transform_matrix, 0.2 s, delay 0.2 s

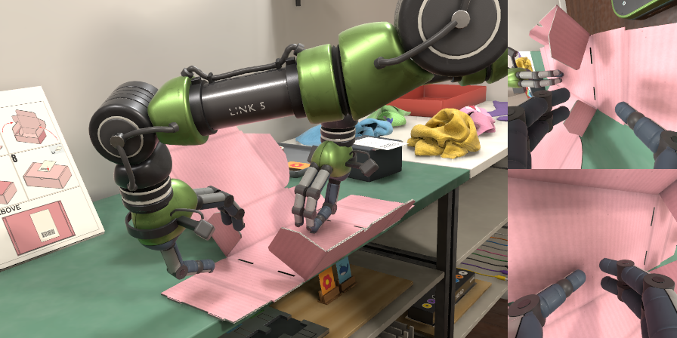R 499 15 846, 15 55 -82, 7 82 57, 15, tips 0 -16 145, 12 16 147, -12 16 147. L 532 246 893, -13 -78 -61, 29 56 -78, 51, tips 0 35 145, 12 -33 146, -12 -33 147. Base. Camera 112 851 1189, 49 -83 -26, -87 -49 -6
right matrix: -0.986 0.075 0.151 0.499 0.147 0.821 0.551 0.015 -0.083 0.565 -0.821 0.846; gripper: 0.015; thumb: 0.000 -0.016 0.145; index: 0.012 0.016 0.147; middle: -0.012 0.016 0.147
left matrix: -0.949 0.286 -0.131 0.532 0.276 0.559 -0.782 0.246 -0.150 -0.778 -0.610 0.893; gripper: 0.051; thumb: 0.000 0.035 0.145; index: 0.012 -0.033 0.146; middle: -0.012 -0.033 0.147
base: 0.000 0.000 0.000

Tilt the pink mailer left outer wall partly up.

right matrix: -0.987 0.081 0.140 0.494 0.145 0.826 0.544 0.011 -0.072 0.557 -0.827 0.835; gripper: 0.049; thumb: 0.000 -0.049 0.149; index: 0.012 0.016 0.146; middle: -0.012 0.016 0.146
left matrix: -0.996 0.067 -0.063 0.495 0.089 0.534 -0.840 0.302 -0.022 -0.843 -0.538 0.892; gripper: 0.067; thumb: 0.000 0.043 0.145; index: 0.012 -0.041 0.146; middle: -0.012 -0.041 0.147
